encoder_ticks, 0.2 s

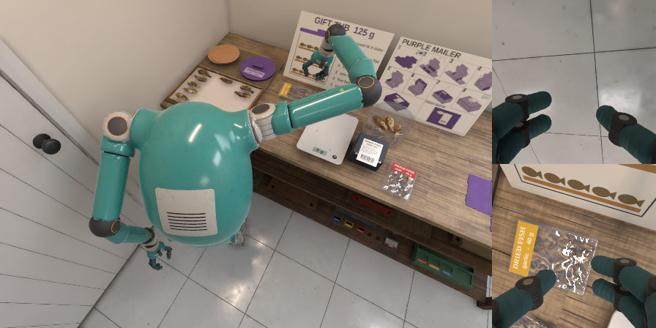R joints 101 114 -68 102 -68 74 -70, 490 -459 888, 22 15 -96, -8 -98 -17, 31, tips 0 -25 145, 12 23 147, -12 24 146. L joints -33 13 -17 79 -164 30 -39, -250 251 340, -30 -11 -95, 77 -61 -17, 39, tips 0 29 146, 12 -28 146, -12 -28 146. Torso joints 324. Base. Camera -454 -212 1678, 51 4 -86, 4 -100 -3
3195,3339,1275,3207,1274,2891,1252,31,0,-25,145,12,23,147,-12,24,146,1668,2201,1857,2946,186,2390,1603,39,0,29,146,12,-28,146,-12,-28,146,324,0,0,2048

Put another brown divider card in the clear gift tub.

3198,3255,1305,3212,1243,2880,1405,30,0,-24,145,12,23,147,-12,23,146,1668,2201,1857,2946,185,2389,1603,40,0,28,145,12,-28,146,-12,-28,146,324,0,0,2048
